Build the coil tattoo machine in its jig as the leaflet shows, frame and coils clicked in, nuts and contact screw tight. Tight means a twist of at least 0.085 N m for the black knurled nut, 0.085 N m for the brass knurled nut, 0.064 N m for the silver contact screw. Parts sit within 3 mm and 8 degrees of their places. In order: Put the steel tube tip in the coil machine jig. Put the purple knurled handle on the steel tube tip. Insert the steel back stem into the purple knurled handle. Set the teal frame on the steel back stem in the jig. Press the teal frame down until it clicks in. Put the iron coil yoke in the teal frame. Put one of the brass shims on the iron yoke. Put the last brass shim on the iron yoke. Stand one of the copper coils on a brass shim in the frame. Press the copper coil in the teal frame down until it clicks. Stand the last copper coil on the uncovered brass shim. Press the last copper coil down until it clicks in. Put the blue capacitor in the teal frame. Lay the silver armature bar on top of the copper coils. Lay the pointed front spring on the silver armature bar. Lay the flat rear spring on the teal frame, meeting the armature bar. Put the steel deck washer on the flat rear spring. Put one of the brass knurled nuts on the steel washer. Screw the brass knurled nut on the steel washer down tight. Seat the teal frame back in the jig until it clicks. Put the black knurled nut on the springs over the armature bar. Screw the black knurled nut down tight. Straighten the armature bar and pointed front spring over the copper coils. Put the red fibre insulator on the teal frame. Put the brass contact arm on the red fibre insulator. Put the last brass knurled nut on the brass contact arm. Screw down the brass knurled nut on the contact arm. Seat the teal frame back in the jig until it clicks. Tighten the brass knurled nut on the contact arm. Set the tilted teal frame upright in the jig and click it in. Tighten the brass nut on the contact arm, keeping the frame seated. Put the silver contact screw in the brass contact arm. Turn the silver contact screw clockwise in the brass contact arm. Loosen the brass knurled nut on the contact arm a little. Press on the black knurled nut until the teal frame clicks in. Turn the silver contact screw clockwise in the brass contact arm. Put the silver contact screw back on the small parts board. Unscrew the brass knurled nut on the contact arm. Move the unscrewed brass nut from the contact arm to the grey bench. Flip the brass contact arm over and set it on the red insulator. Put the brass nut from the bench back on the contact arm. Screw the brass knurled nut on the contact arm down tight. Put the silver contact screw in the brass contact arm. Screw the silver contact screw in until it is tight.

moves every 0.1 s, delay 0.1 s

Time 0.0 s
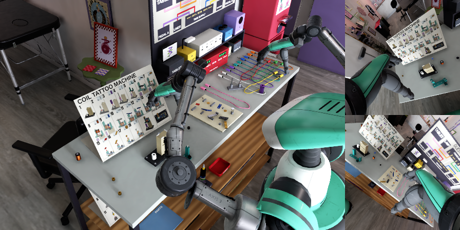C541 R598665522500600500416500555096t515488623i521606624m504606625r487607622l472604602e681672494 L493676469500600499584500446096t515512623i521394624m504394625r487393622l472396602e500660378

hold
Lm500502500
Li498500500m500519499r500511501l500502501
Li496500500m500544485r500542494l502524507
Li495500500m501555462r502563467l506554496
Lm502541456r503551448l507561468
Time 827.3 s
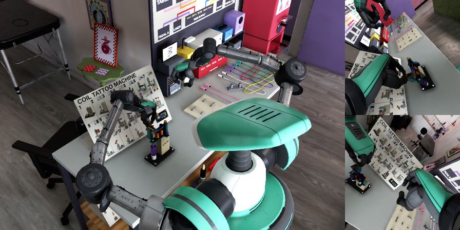C541 R507687520500600499415501553007t517531606i518563608m507544574r490540566l478539560e610660502 L473711487505600501442503419002t514466624i517442625m506456572r491460565l478461558e442681388

Lt498489498i504510497
Lt499489498i503510497
Lt500489498i501510497
Lt501489498i499510497
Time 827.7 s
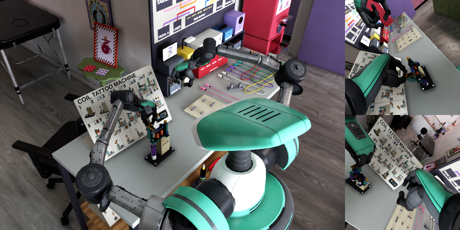C541 R507687520500600499415501553007t517531606i518563608m507544574r490540566l478539560e610660502 L473711487505600501442503419000t509463625i524444625m506456572r491460565l478461558e442681388

Lt496500500i503500500
Lt495502500i505498500
Lt496503500i503497500
Lt502505500i498495500
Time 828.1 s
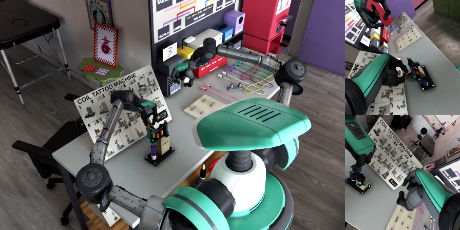C541 R507687520500600499415501553007t517531606i518563608m507544574r490540566l478539560e610660502 L473711487505600501442503419000t503464624i528443625m506456572r491460565l478461558e442681388

Lt508507500i492494500
Lt512506500i489495500
Lt510503499i491498499
L500500500t506497499i496503499
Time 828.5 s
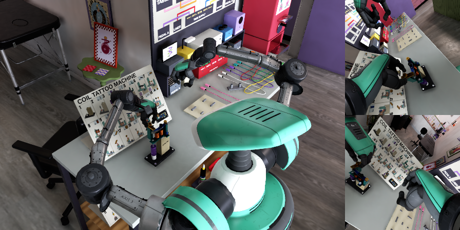C541 R507687520500600499415501553007t517531606i518563608m507544574r490540566l478539560e610660502 L473711487505600501442503419008t513470625i518437625m506456572r491460565l478461558e442681388

Lt502491498i499509498
Lt501489498i501511498
Lt498491498i501509498
Li502509498
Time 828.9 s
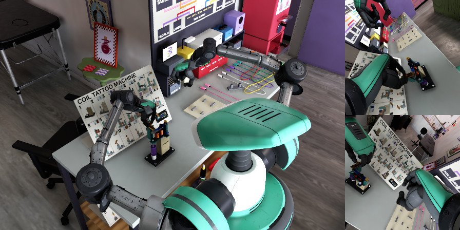C541 R507687520500600499415501553007t517531606i518563608m507544574r490540566l478539560e610660502 L473711487505600501442503419002t516466624i516442625m506456572r491460565l478461558e442681388

Lt497491498
Li503509497
Lt498490498i504509497
Lt498489498i504510497
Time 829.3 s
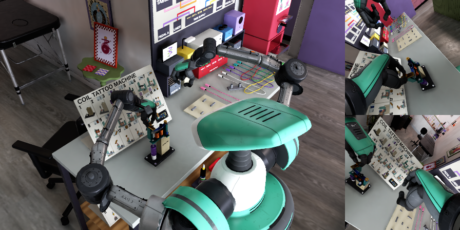C541 R507687520500600499415501553007t517531606i518563608m507544574r490540566l478539560e610660502 L473711487505600501442503419002t513466624i518442625m506456572r491460565l478461558e442681388

Lt498489498
Lt499489498i501510497
Li500510497
Lt497498500i503502500
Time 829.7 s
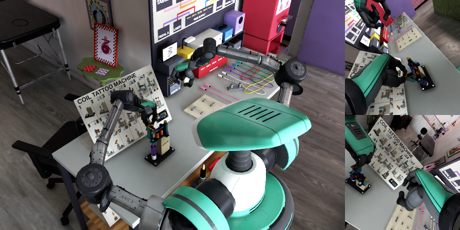C541 R507687520500600499415501553007t517531606i518563608m507544574r490540566l478539560e610660502 L473711487505600501442503419000t507462624i524445625m506456572r491460565l478461558e442681388

Lt495501500i504499500
Lt496502500i504498500
Lt500504500i500496500
Lt506507500i495494500
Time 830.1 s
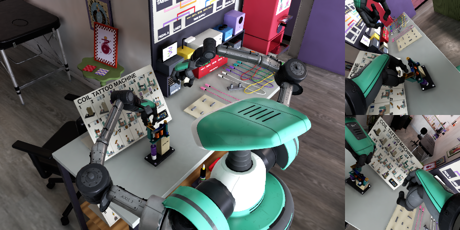C541 R507688520500600499415501553007t517531606i518563608m507544574r490540566l478539560e610661502 L473711487505600501442503419000t503464624i528444625m506456572r491460565l478461558e442681388

Lt511507500i490494500
Lt511505500i489496500
Lt507499499i493501499
Lt503493499i498507499
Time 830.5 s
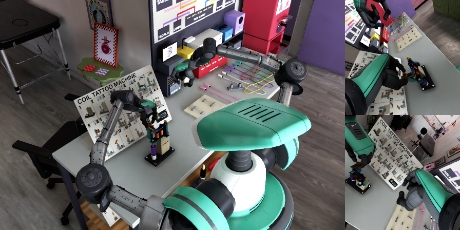C541 R507687520500600499415501553007t517531606i518563608m507544574r490540566l478539560e610660502 L473711487505600501442503419009t515470624i517437625m506456572r491460565l478461558e442681388

Lt501489498i501511498
Lt499490498i502510498
hold
Lt498491498i502509497
Lt498491498i503509497
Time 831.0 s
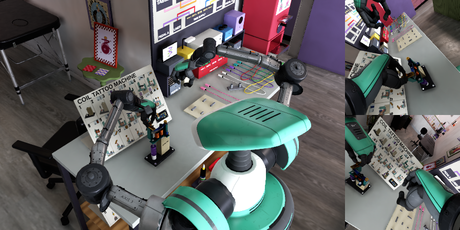C541 R507687520500600499415501553007t517531606i518563608m507544574r490540566l478539560e610660502 L473711487505600501442503419002t515466624i516442625m506456572r491460565l478461558e442681388

Lt497490498
Lt498489497i504510497
Lt499489498i503510497
L500500500t500489498i502510497
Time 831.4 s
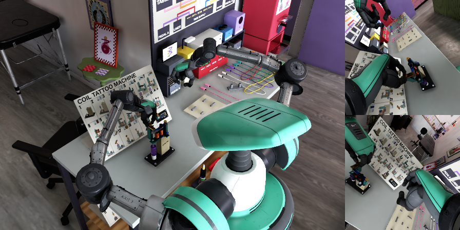C541 R507687520500600499415501553007t517531606i518563608m507544574r490540566l478539560e610660502 L473711487505600501442503419000t510464624i521443625m506456572r491460565l478461558e442681388

Lt501489498i501510497
Lt497498500i502502500
Lt496500500i503500500
Lt495502500i504498500
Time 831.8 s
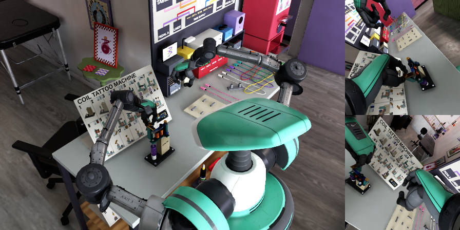C541 R507687520500600499415501553007t517531606i518563608m507544574r490540566l478539560e610660502 L473711487505600501442503419000t506462624i525445625m506456572r491460565l478461558e442681388

Lt498503500i502497500
Lt504506500i497494500
Lt510507500i491494500
Lt512506500i488495500
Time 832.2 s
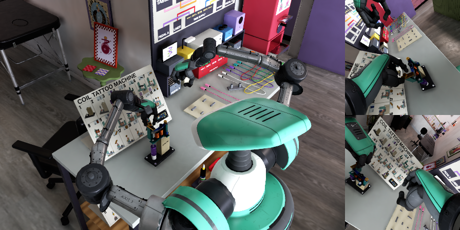C541 R507687520500600499415501553007t517531606i518563608m507544574r490540566l478539560e610660502 L473711487505600501442503419003t506466624i526440625m506456572r491460565l478461558e442681388

Lt509501500i492499500
Lt504496499i496504499
Lt501490498i500510498
Lt500489498i501511498
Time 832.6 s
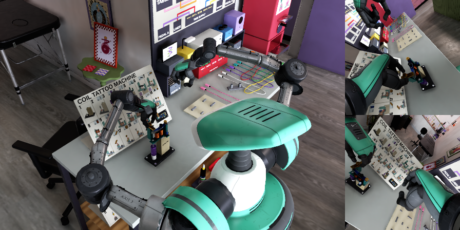C541 R507687520500600499415501553007t517531606i518563608m507544574r490540566l478539560e610660502 L473711487505600501442503419007t516469624i516438625m506456572r491460565l478461558e442681388

Lt499491498
Lt498491498i502509498
Li503509497
Lt497490498
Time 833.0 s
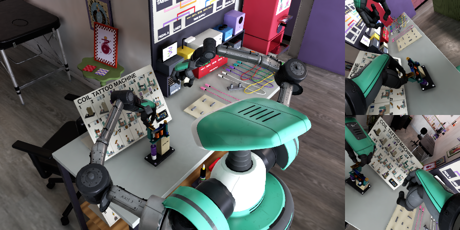C541 R507687520500600499415501553007t517531606i518563608m507544574r490540566l478539560e610660502 L473711487505600501442503419002t515466624i516442626m506456572r491460565l478461558e442681388

Li503510497
Lt498489497i503510497
Lt499488497i503510497
Lt500488498i502510497
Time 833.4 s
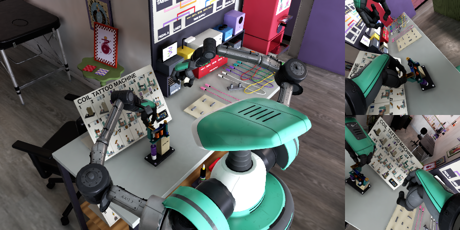C541 R507687520500600499415501553007t517531606i518563608m507544574r490540566l478539560e610660502 L473711487505600501442503419000t510465624i521443626m506456572r491460565l478461558e442681388

Lt501489498
Lt496499500i503501500
Lt495501500i505498500
Lt496503500
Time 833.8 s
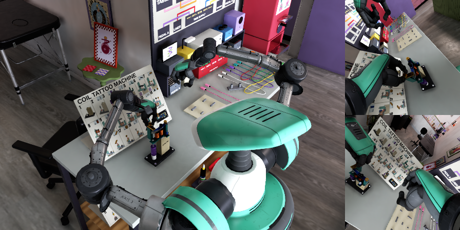C541 R507687520500600499415501553007t517531606i518563608m507544574r490540566l478539560e610660502 L473711487505600501442503419000t506462624i525445626m506456572r491460565l478461558e442681388

Lt501505500i499495500
Lt507507500i493494500
Lt512506500i489494500
Lt511503500i490498500
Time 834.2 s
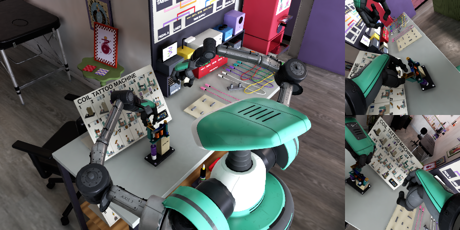C541 R507687520500600499415501553007t517531606i518563608m507544574r490540566l478539560e610660502 L473711487505600501442503419004t506467625i525440625m506456572r491460565l478461558e442681388

Lt506498499i494502499
Lt503492498i499508498
Lt501489498i501511498
Lt498490498i501510498
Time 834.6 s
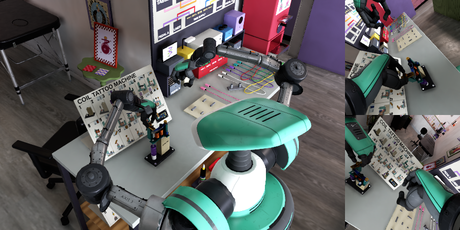C541 R507687520500600499415501553007t517531606i518563608m507544574r490540566l478539560e610660502 L473711487505600501442503419004t516467624i516440625m506456572r491460565l478461558e442681388

hold
Li502509497
Lt498491498i503509497
Lt497490498i504509497
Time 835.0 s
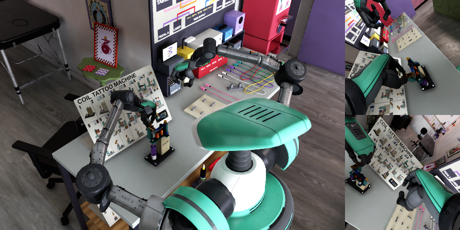C541 R507687520500600499415501553007t517531606i518563608m507544574r490540566l478539560e610660502 L473711487505600501442503419002t515466624i516442625m506456572r491460565l478461558e442681388

Lt497489498i504510497
Lt498489497i503510497
Lt499489498i502510497
Lt501489498i501510497
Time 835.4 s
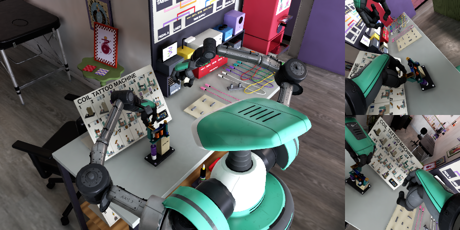C541 R507687520500600499415501553007t517531606i518563608m507544574r490540566l478539560e610660502 L473711487505600501442503419000t509464624i521443625m506456572r491460565l478461558e442681388

Lt497498500i502502500
Lt496500500i504499500
Lt495502500i504498500
Lt499504500i502496500
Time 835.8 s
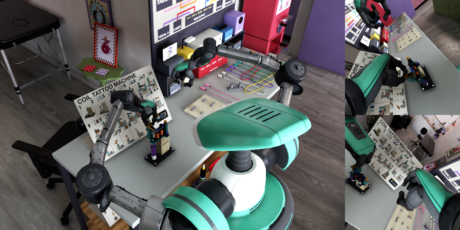C541 R507687520500600499415501553007t517531606i518563608m507544574r490540566l478539560e610660502 L473711487505600501442503419000t505463624i526445625m506456572r491460565l478461558e442681388

Lt505506500i496494500
Lt510506500i490494500
Lt512505500i489496500
Lt508501499i492500499
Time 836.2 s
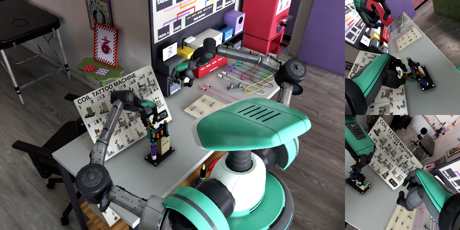C541 R507687520500600499415501553007t517531606i518563608m507544574r490540566l478539560e610660502 L473711487505600501442503419007t510469625i521438625m506456572r491460565l478461558e442681388

Lt504495499i497506499
Lt501490498i500510498
Lt501489498i502511498
Lt498491498
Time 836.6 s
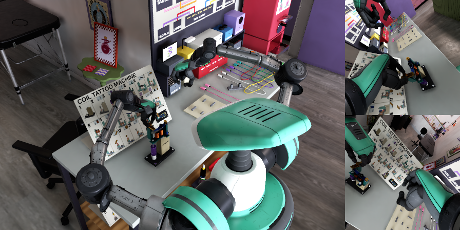C541 R507687520500600499415501553007t517531606i518563608m507544574r490540566l478539560e610660502 L473711487505600501442503419003t516467624i516441625m506456572r491460565l478461558e442681388

hold
Lt497491498i502509497
Lt497490498i503509497
Lt497489498i504510497
Li504510497
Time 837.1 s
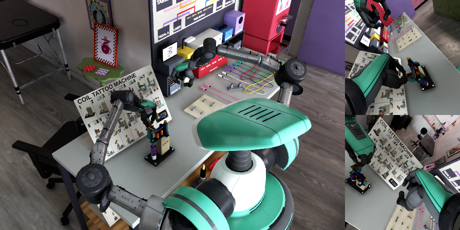C541 R507687520500600499415501553007t517531606i518563608m507544574r490540566l478539560e610660502 L473711487505600501442503419002t513466624i517442625m506456572r491460565l478461558e442681388

Lt499488497i503511497
Lt500489498
hold
Lt496500500i502500500
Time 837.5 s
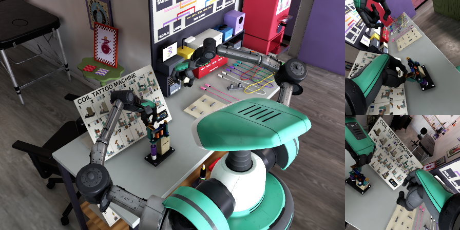C541 R507687520500600499415501553007t517531606i518563608m507544574r490540566l478539560e610660502 L473711487505600501442503419000t508463624i524445625m506456572r491460565l478461558e442681388

Lt495502500i504498500
Lt497503500i504497500
Lt502505500i499495500
Lt508507500i492493500
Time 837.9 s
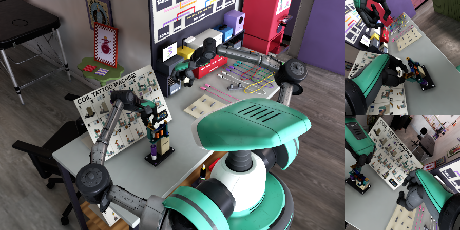C541 R507687520500600499415501553007t517531606i518563608m507544574r490540566l478539560e610661502 L473711487505600501442503419000t503464624i528444625m506456572r491460565l478461558e442681388

Lt512506500i488494500
Lt510503500i491498500
Lt506497499i496504499
Lt502491498i500509498
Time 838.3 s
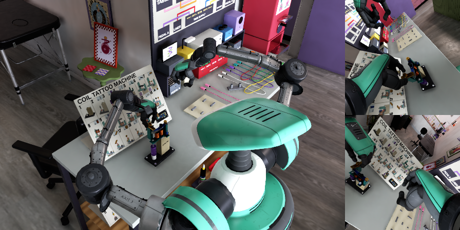C541 R507687520500600499415501553007t517531606i518563608m507544574r490540566l478539560e610660502 L473711487505600501442503419009t514470624i517437625m506456572r491460565l478461558e442681388

Lt501488498i501511498
Lt498491498i501509498
Lt498491498
Li502509497
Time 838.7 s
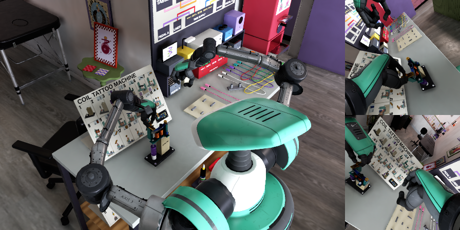C541 R507687520500600499415501553007t517531606i518563608m507544574r490540566l478539560e610660502 L473711487505600501442503419002t515466624i516441625m506456572r491460565l478461558e442681388

Lt498490497i504509497
Lt497490497i504510497
Lt497489498i504510497
Lt497488498i502510497
